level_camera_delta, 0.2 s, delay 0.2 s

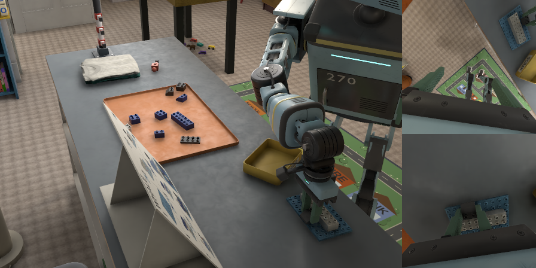R 271 743 780, 1 100 0, -34 0 94, 30. L 541 545 874, 0 100 0, -89 0 46, 110. Base. Camera 780, 0 55 84, 100 0 0

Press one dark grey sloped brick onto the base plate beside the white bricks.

R507503504500499500471 L500500500 B500500500
